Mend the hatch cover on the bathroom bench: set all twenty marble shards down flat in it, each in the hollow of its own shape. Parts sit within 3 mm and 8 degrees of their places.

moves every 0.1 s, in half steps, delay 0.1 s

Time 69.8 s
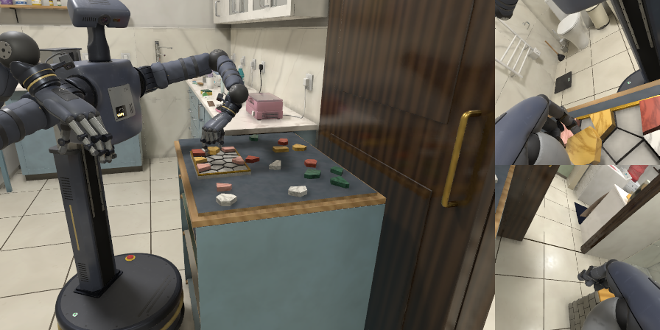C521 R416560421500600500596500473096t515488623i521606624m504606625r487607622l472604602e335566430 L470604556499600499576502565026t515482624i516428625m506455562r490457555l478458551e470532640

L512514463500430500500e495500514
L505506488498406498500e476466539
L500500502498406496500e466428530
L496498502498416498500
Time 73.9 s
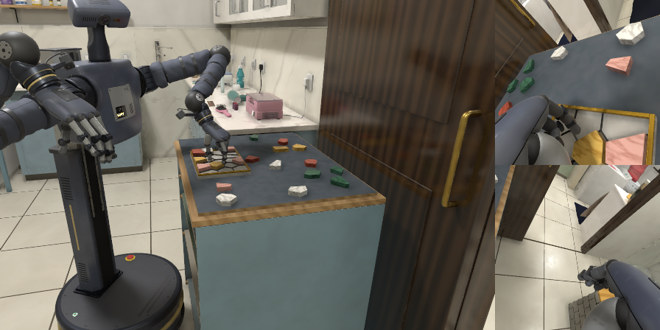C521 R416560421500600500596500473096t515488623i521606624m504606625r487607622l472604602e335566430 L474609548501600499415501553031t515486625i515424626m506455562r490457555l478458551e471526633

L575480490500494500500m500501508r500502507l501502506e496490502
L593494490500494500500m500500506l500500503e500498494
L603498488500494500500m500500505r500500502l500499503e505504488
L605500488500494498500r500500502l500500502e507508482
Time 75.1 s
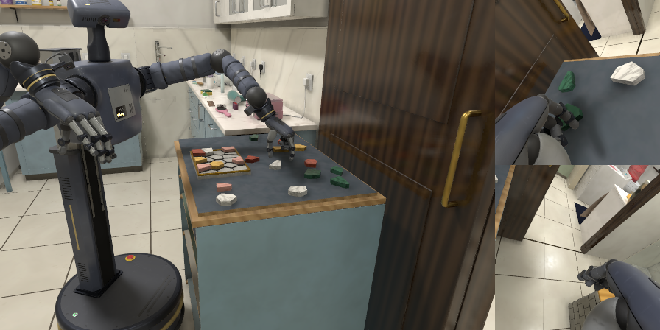C521 R416560421500600500596500473096t515488623i521606624m504606625r487607622l472604602e335566430 L534604539501600499410501543041t515492625i515416626m506456574r490460566l479460559e475532619

L597522488500494498500e506564428
L585524489500494498500e501562420
L563528492500494498500
L543528493500494498500
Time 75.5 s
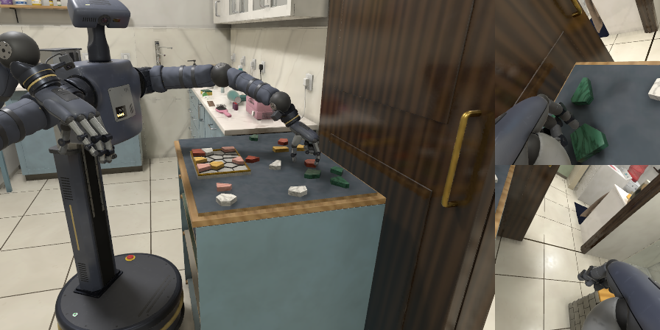C521 R416560421500600500596500473096t515488623i521606624m504606625r487607622l472604602e335566430 L554608537501600500408501539041t515492625i515416626m506456574r490460566l479461560e476544603

L522520497
hold
hold
hold
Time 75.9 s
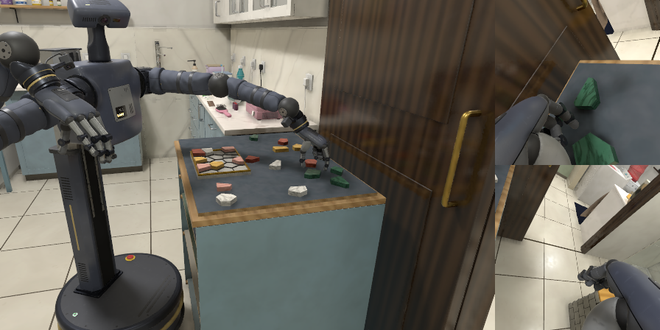C521 R416560421500600500596500473096t515488623i521606624m504606625r487607622l472604602e335566430 L560612536502600500407502536041t515492625i515416626m506456574r490460566l479461560e474551594

L498518500t500497500i500504500
L498532500t500496500i500505500
L498530500
L500514500t500496500i500505500
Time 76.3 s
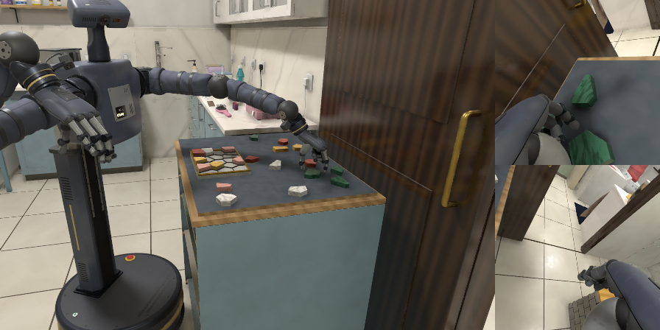C521 R416560421500600500596500473096t515488623i521606624m504606625r487607622l472604602e335566430 L560615536502600500407502536037t515490625i515418626m506456574r490460566l479461560e474553594

Li500505500
Lt500497500i500505500
Lt500496500i500505500
Lt500500499i500501500
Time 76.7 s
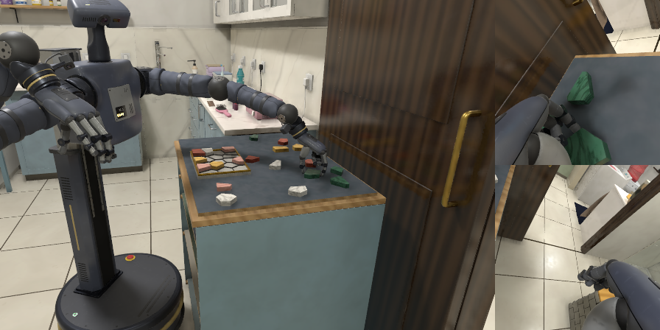C521 R416560421500600500596500473096t515488623i521606624m504606625r487607622l472604602e335566430 L560617536502600500407502536031t515487624i515424626m506456574r490460566l479461560e474554594

Lt500495499i500505499r500500499l500500499
Lt501491499i501509498m500500497r500500497l501500497
Lt501488499i501512498
L500494502500502500500m500500497r500500497
L496472502500504500500t500487498i501512498m500500497r500500497l501500497
L490450501500508500500t500487499m500500497
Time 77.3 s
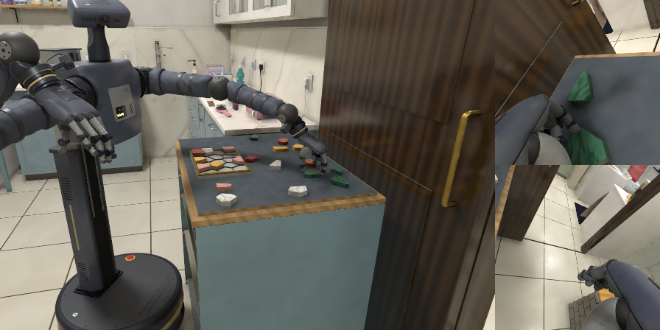C521 R416560421500600500596500473096t515488623i521606624m504606625r487607622l472604602e335566430 L560615536502600500407502538029t515485624i515426625m506456570r491460562l479461556e475553595

L472444502500518500500m500500497r500500497
L449452507500526500500m500500497r500500497l500500498e509448577
L425464510498530500500e504446594
L405476512498532502500m500500497r499499498l500499498e498450596
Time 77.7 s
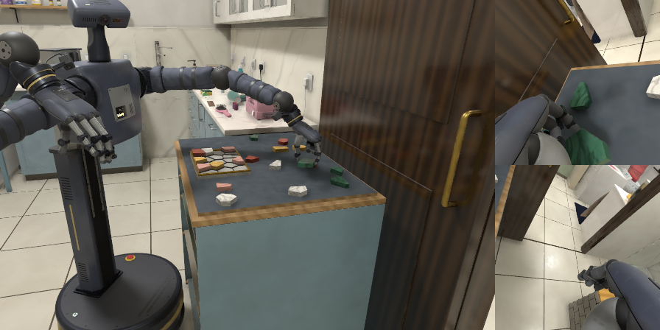C521 R416560421500600500596500473096t515488623i521606624m504606625r487607622l472604602e335566430 L550605537503600499415503552029t515485625i515426625m506456567r491460559l479461553e476542610

L393488514500532502500e493462590
L389496513500532502500e489472579
L389500513500532502500t501488498m500499498r500499499l500499499e486478573
L389500513500532500500e484482567
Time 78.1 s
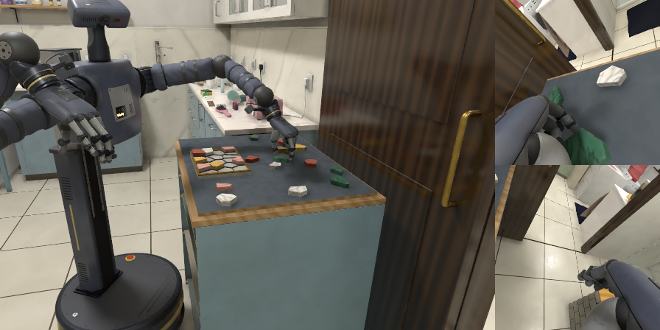C521 R416560421500600500596500473096t515488623i521606624m504606625r487607622l472604602e335566430 L530604540502600499427502568029t515485625i515426625m507456565r490460558l479460552e475536624

L387500513500532502500e485486557
L389502513500532502500r500499499l500499499e485490549
L401508512500532502500
L415514509502534502500
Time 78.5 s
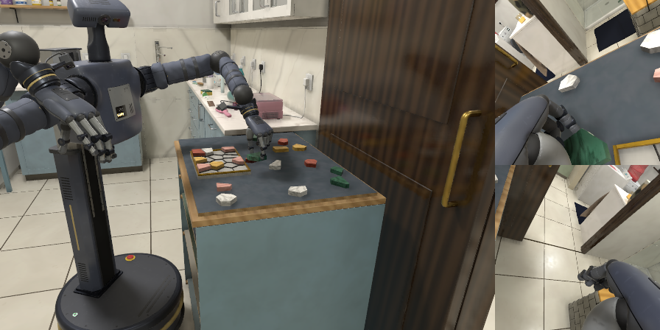C521 R416560421500600500596500473096t515488623i521606624m504606625r487607622l472604602e335565430 L507604543502600498445503583030t515485624i515426625m506455563r490459557l478459551e472533637

L450512505502544502500r499499499
L482506501500556502500
L500500500500562502500e506558508
L502500500500568500500e510584497
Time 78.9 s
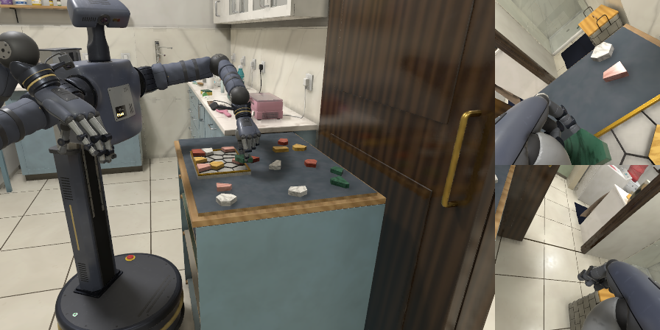C521 R416560421500600500596500473096t515488623i521606624m504606625r487607622l472604602e335566430 L498606544500600499482501598030t515485624i515426625m506455563r490458556l478458551e471540642

Re500502500 L502500502500578500500e511588481
L502500500500588500500
L500500498500600500500
L500500498500608500500e522520403
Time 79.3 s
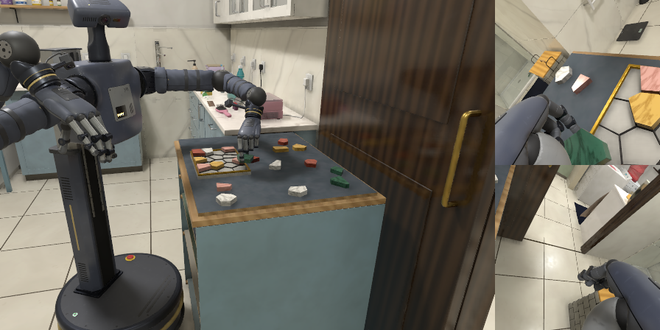C521 R416560421500600500596500473096t515488623i521606624m504606625r487607622l472604602e335566430 L498606544499600499534501594030t515485624i515426625m506455563r490458556l478458551e473552638

L500500498500612500500
L498498500500610498500
L484510501500582498500e505502420
L472522504502550498500e500500468
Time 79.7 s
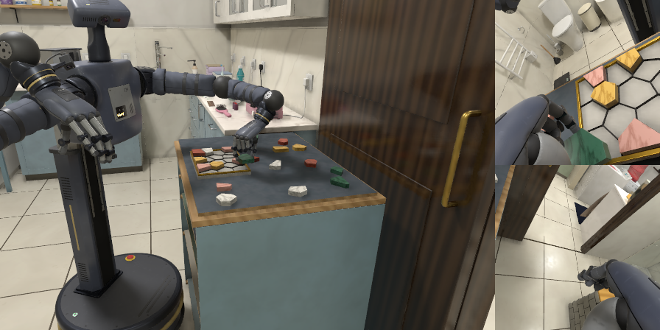C521 R416560421500600500596500473096t515488623i521606624m504606625r487607622l472604602e335566430 L498606543498600498591502542030t515485624i515426625m506455563r490458556l478458551e477556616

L478520507502522498500
L492508504502508500500
hold
L500500500
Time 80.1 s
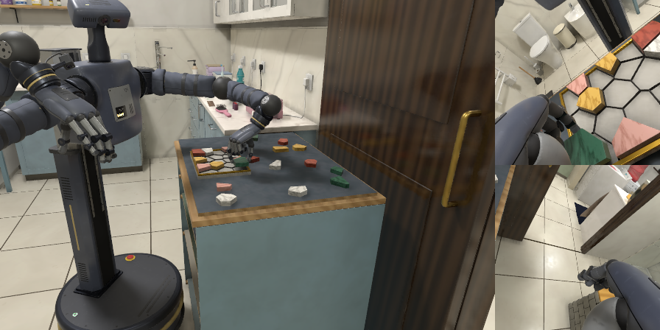C521 R416560421500600500596500473096t515488623i521606624m504606625r487607622l472604602e335566430 L494609544498600499596502528030t515485624i515426625m506455563r490458556l478458551e476556612

hold
L498508502502500496500
L496518502502502492500
L494522502503502490500
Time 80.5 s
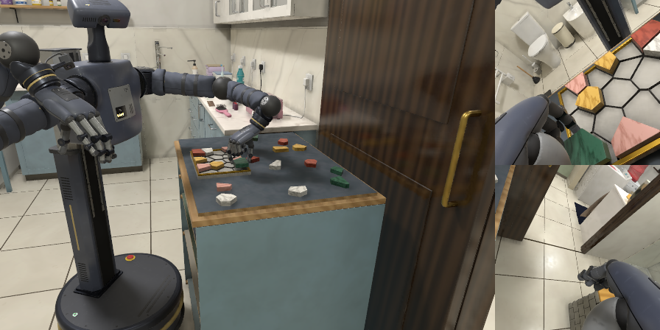C521 R416560421500600500596500473096t515488623i521606624m504606625r487607622l472604602e335566430 L494611544500600500596500528030t515485624i515426625m506455563r490458556l478458551e476556612

L496518500503502490500
L498512500
hold
L500500500
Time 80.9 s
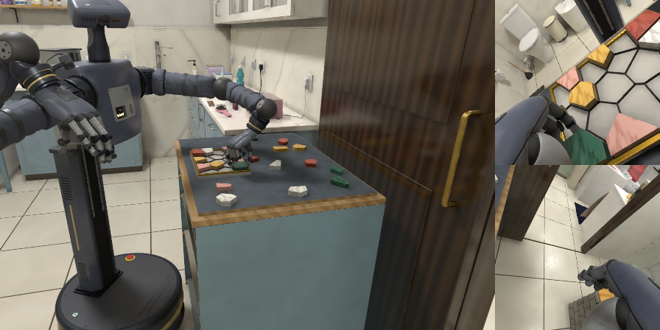C521 R416560421500600500596500473096t515488623i521606624m504606625r487607622l472604602e335566430 L494614544505600502596495526030t515485624i515426625m506455563r490458556l478458551e476557613

hold
Lt500490499i501509499r500499500
Lt500496500i500503500
Lt500501500i500499500r500501500
L500498498t500502500i500498500r500501500
L500496498t500503500i500497500
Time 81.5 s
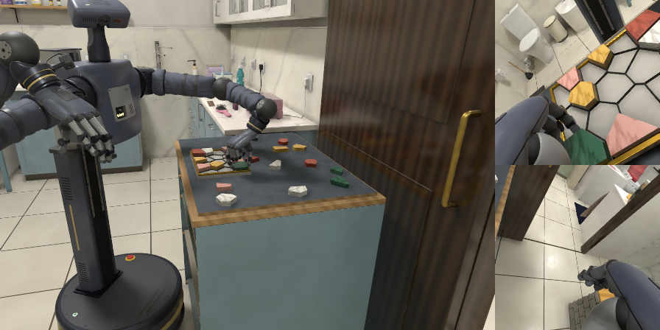C521 R416560421500600500596500473096t515488623i521606624m504606625r487607622l472604602e335566430 L494614544505600502596495526032t515487624i515424625m506455563r490458556l478458551e476557613

L502474500500496500500t500504500i500496500
L506452504500490500500t500510500i500488500m500501505r500502502l500501501
L517450509500480500500t500511500i500485500m500500506r500501506l501502505
L531464514500470502500m500500506r500500505l500501504
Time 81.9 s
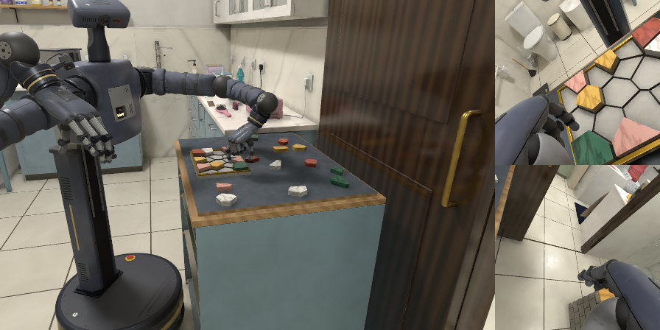C521 R416560421500600500596500473096t515488623i521606624m504606625r487607622l472604602e335566430 L495607545505600502595495531042t515494624i515416626m507456565r490459557l478459551e477555614

L547482519498462504500m500500506r500500504l500501503e499490522
L559494524498460502500t500501500m500501505r500500502l501502503e499494520
L566500528498462502500r500500502l501502503e497498516
L568502528498462502500m500500502r500500502e500502506
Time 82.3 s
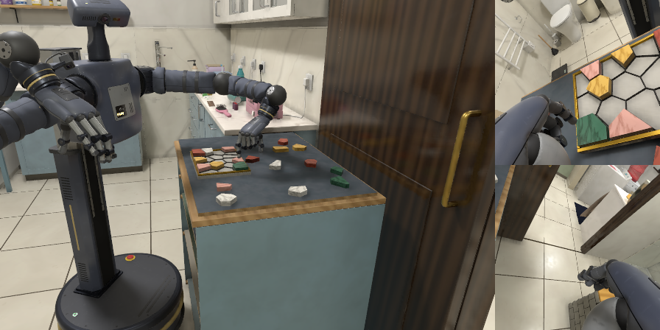C521 R416560421500600500596500473096t515488623i521606624m504606625r487607622l472604602e335565430 L505604549503600502583497556053t515500624i515407625m506457573r490460562l479461556e477553618

L570506530498462502500r500500502l500500502e502504500
L570514528498462502500r500500502
L563522526498462502500r500500502l500499501
L555522523498462500500
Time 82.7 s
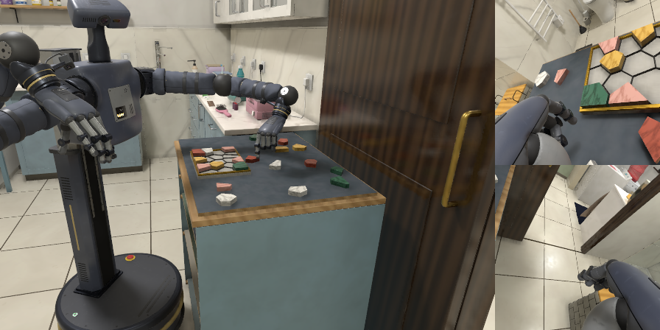C521 R416560421500600500596500473096t515488623i521606624m504606625r487607622l472604602e335566430 L520606555500600501564499577053t515500624i515407625m506456574r490460565l478462559e477554618

L543528519498464500500
L531528514496466500500
L516520507498478500500
hold
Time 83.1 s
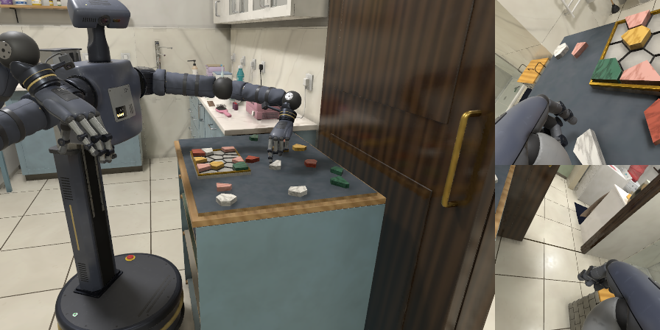C521 R416560421500600500596500473096t515488623i521606624m504606625r487607622l472604602e335566430 L528612558499600499542502591053t515500624i515407625m506456574r490460566l478461559e476558620

hold
hold
L500516500t500495500i500505500
L500530502
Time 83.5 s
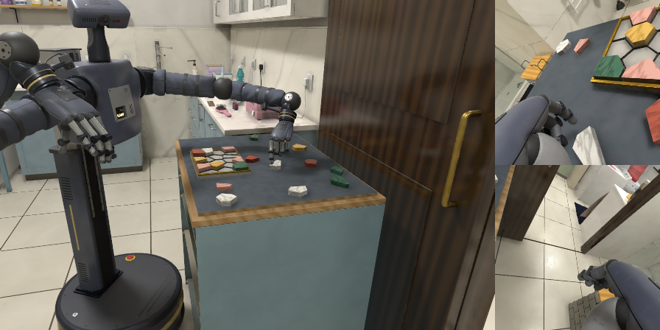C521 R416560421500600500596500473096t515488623i521606624m504606625r487607622l472604602e335566430 L528612558500600499541501591053t515500624i515407625m506456574r490460566l478461559e476558620

L500528500i500505500
L500516500t500496500i500505500
Lt500496500i500505500
Lt500496500i500505500
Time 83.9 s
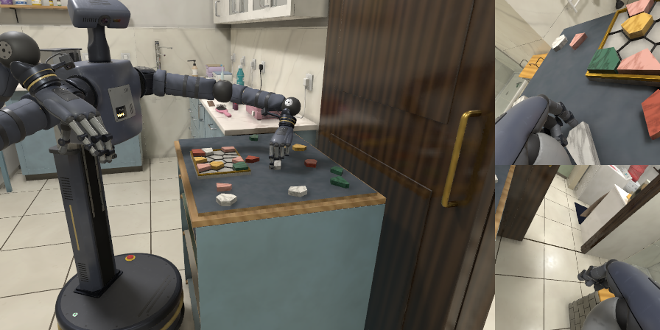C521 R416560421500600500596500473096t515488623i521606624m504606625r487607622l472604602e335566430 L528617558499600499541501591044t515494624i515414625m506456574r490460566l478461559e476561619

Lt500499500i500502500
Lt501495500i501506500m500500499r500500499
Lt501490500i501510500m500500497r500500497l501500497
Lt500488500i501512500
Lt500487499i501512499m500500497r500500497
L500496500m500500497r500500497l501499498
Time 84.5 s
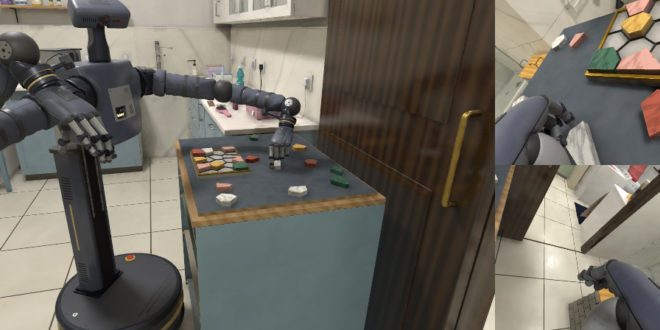C521 R416560421500600500596500473096t515488623i521606624m504606625r487607622l472604602e335566430 L528617558499600499542501591041t515493624i515417626m506456571r490460563l479461557e476561620

L498474500500496500500m500500497l501499498e499480514
L492450498500490500500t501488500m500500497r500500497l500499498
L477442491500478498500
L459454484500468498500m500500497r500499497l500500498
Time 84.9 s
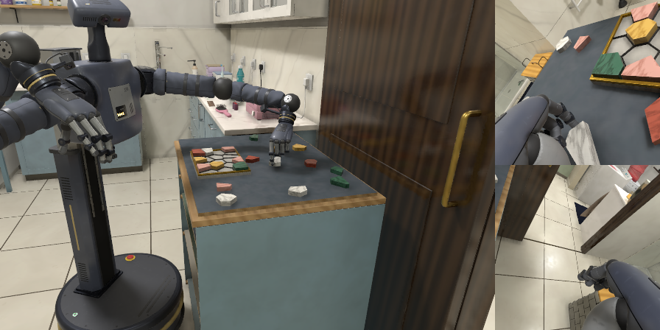C521 R417560421500600500596500473096t515488623i521606624m504606625r487607622l472604602e335565430 L528612558500600499538501592041t515492624i515417625m507456568r490460561l479460554e476557622

L439464476500464500500
Re498500500 L426476472498464502500m500500497r500499498l500499498e482472569
L416488467498464500500
L412496465500462500500m500499498r500499498
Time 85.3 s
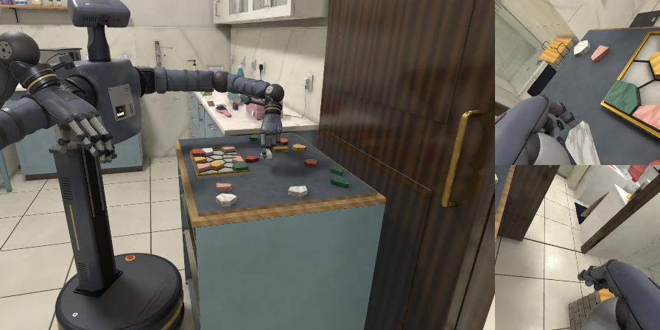C521 R416560421500600500596500473096t515488623i521606624m504606625r487607622l472604602e335566430 L516604553501600499515501599041t515493624i515417625m507456565r490459558l479460552e473552638

L410498463500462502500
L412500463498464502500
L412500465498464502500
L412500465500462502500e501458490
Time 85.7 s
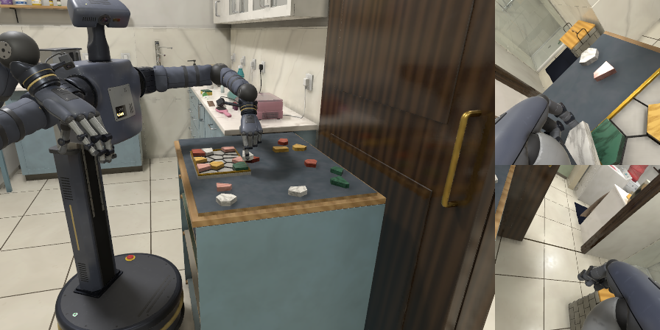C521 R416560421500600500596500473096t515488623i521606624m504606625r487607622l472604602e335565430 L496604545501600499484501599041t515493624i515417625m507455563r490458556l478459552e471544645

L412498463500462502500
L414502465500462500500
L422508467500462500500
L436512472500456500500
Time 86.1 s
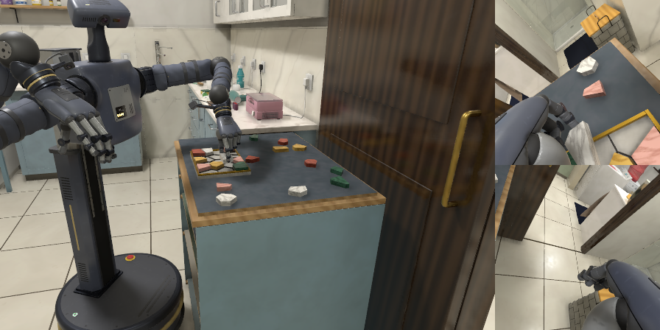C521 R416560421500600500596500473096t515488623i521606624m504606625r487607622l472604602e335566430 L477604538501600499458501591041t515493624i515417625m507455563r490458556l478459552e473539638

L461510484500434502500
L486504493498408500500
L500500498498392500500e516508403
L502498498500388500500
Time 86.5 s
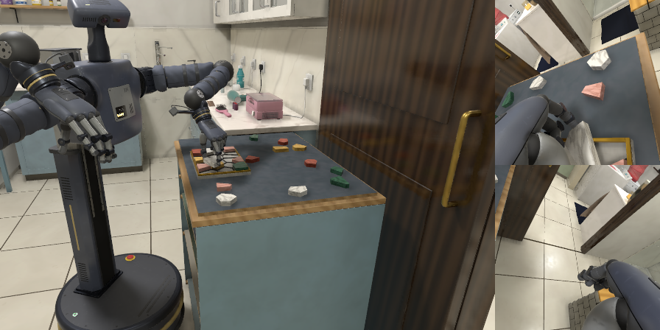C521 R416560421500600500596500473096t515488623i521606624m504606625r487607622l472604602e335566430 L470606535501600500424501565041t515493624i515417625m507455563r490458556l478459552e475542627

L502498500500386500500e503506386
L498502500500390500500e493492385
L488510495502416500500e488482403
L478522493502446500500e486488425
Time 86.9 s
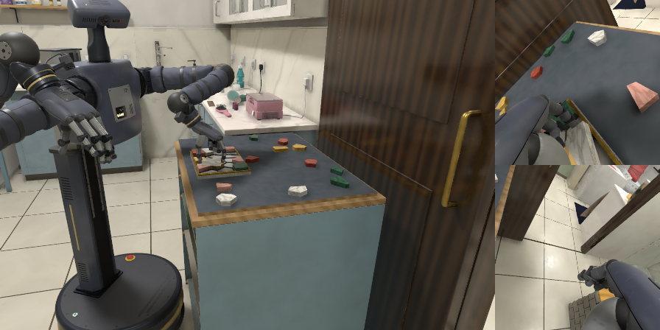C521 R416560421500600500596500473096t515488623i521606624m504606625r487607622l472604602e335566430 L470606535502600499401501489041t515493624i515417625m507455563r490458556l478459552e476543605

L482520495502474500500e491498455
Le497496486
hold
hold
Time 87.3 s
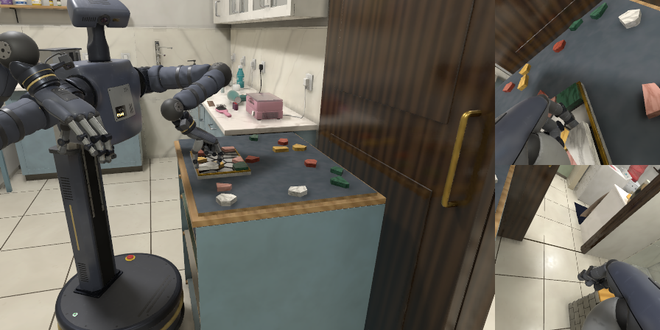C521 R416560421500600500596500473096t515488623i521606624m504606625r487607622l472604602e335565430 L467609534502600501406502465041t515493624i515417625m507455563r490458556l478459552e474541595

L500510502500500502500
L500520502500500506500
L502524502500500508500
L502520502500502506500
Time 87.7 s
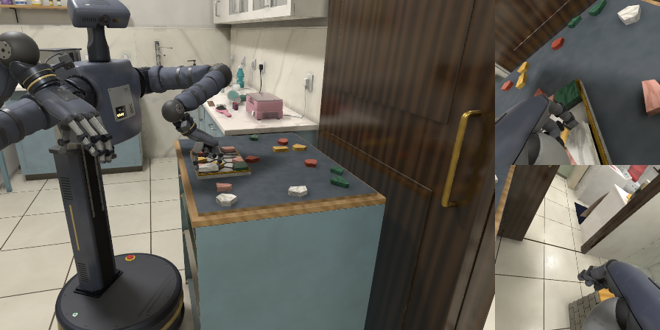C521 R416560421500600500596500473096t515488623i521606624m504606625r487607622l472604602e335566430 L467611534500600501406500465041t515493624i515417625m507455563r490458556l478459552e474543595

hold
L500502500
hold
hold
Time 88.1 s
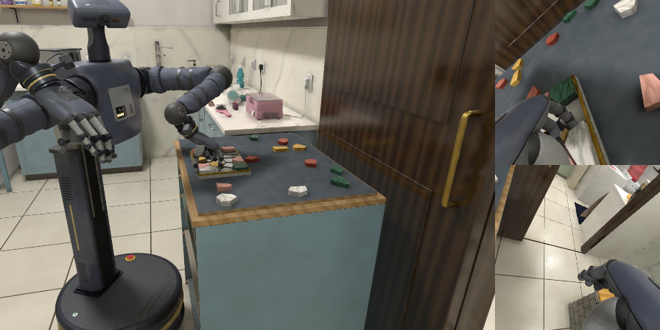C521 R416560421500600500596500473096t515488623i521606624m504606625r487607622l472604602e335566430 L467614534498600501406498466041t515493625i515417625m507455563r490458556l478459552e475544596

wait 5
Lt500494500i500506500
Lt500499500i500500501
L502500502t500502500i500498500
L502494502t500503500i500498500
L502472502t500504500i500497499
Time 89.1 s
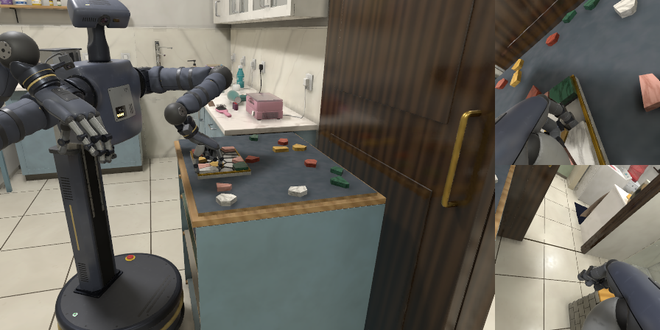C521 R416560421500600500596500473096t515488623i521606624m504606625r487607622l472604602e335566430 L467614534497600501406498466043t515494624i515415626m507455563r490458556l478459552e475544596

L506452504500498500500t500506500i500493500m500501503r500501502l500501502
L519452517500496500500t500503500m500501506r500503503l500501504
L536464532500496498500r500501506l500501503e503466544
L555480549500496498500m500500506r500501504l501502503e501452558
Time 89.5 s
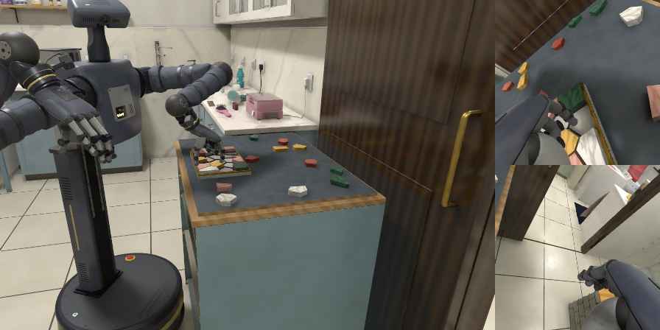C521 R416560421500600500596500473096t515488623i521606624m504606625r487607622l472604602e335566430 L470605536498600501407498465052t515499625i515408625m507456567r490460559l478460554e475538602

L567494560500494500500m500500505r500500503l501502503e500462568
L574500567500494500500m500500505r500500502e499482576
L578500569500496498500r500500502
L578498569500496498500r500500502l500500501
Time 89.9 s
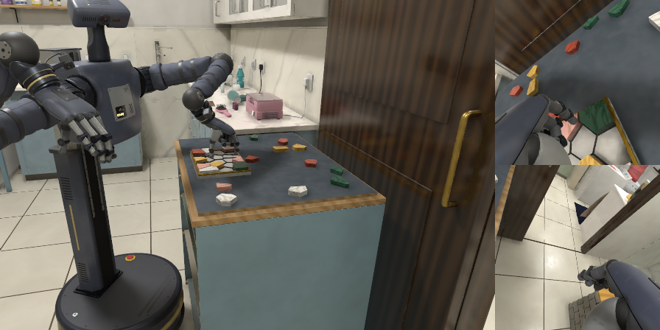C521 R416560421500600500596500473096t515488623i521606624m504606625r487607622l472604602e335566430 L485604549498600500408499461051t515499625i515408625m507456574r490460563l479462557e475533617

L578498569500496498500r500500502l500500501
L578500571500494498500
L578500571r500500502l500499501
L578500569500496498500
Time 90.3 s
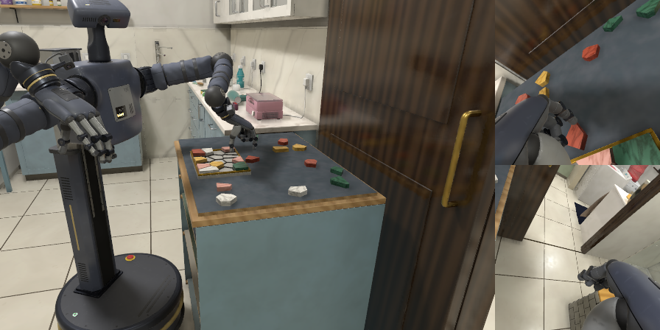C521 R416560421500600500596500473096t515488623i521606624m504606625r487607622l472604602e335566430 L499604562499600500409499459051t515499625i515408625m507456574r490460565l479462558e474534629

L580500569500494498500l500499501
L580500569
L578500569502494498500
L578500571e488504533
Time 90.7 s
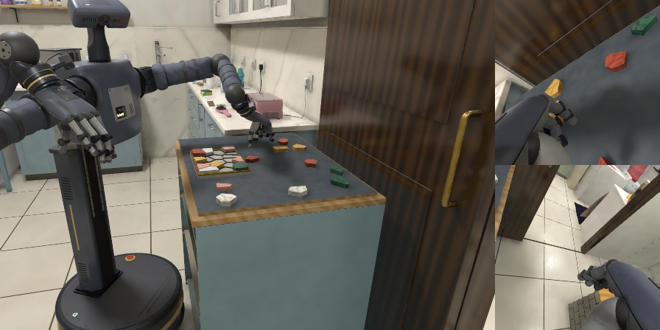C521 R416560421500600500596500473096t515488623i521606624m504606625r487607622l472604602e335566430 L517604576499600500410500456051t515499625i515408625m507456574r490460566l478461559e471536641

L578500569500496498500e490502525
L578498569498494498500e493504520
L578500569500494498500
L578508569500496498500
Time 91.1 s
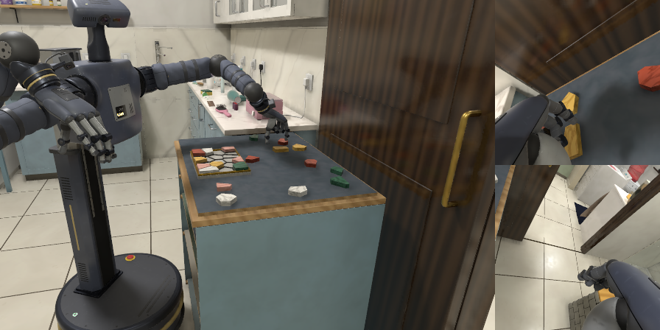C521 R416560421500600500596500473096t515488623i521606624m504606625r487607622l472604602e335565430 L534604591500600501412500452051t515499625i515408625m507456574r490460566l478461559e469538646

L576516569500496498500
L570522564500494498500
L561522554500494498500
L546526539500496498500e507516486
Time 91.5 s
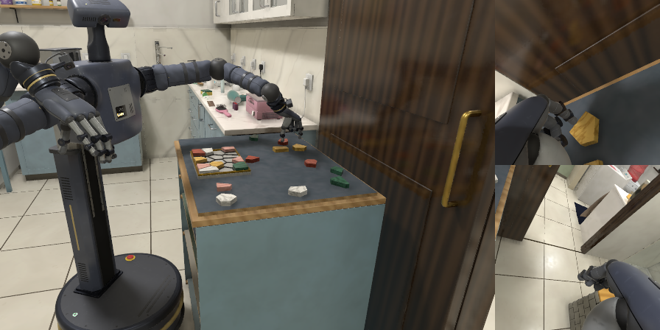C521 R416560421500600500596500473096t515488623i521606624m504606625r487607622l472604602e335566430 L550607605500600501414501449051t515499625i515408625m507456574r490460566l478461559e470542647

L531528526500496498500e507514486
L515518513e505506490
Le502500496
L500500500500500498500
